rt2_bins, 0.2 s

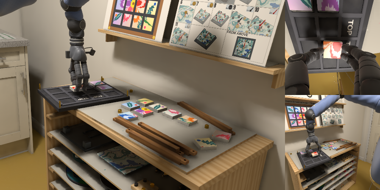R 696 30 71, -3 -5 -100, -42 -90 6, 53, tips 0 -38 176, 15 37 178, -15 37 178. Base. Camera -245 -902 493, 80 50 -33, 55 -83 7

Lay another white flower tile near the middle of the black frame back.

0 128 136 128 128 129 139 191 128 128 128 128 128 128 128 128 128 128 128 128
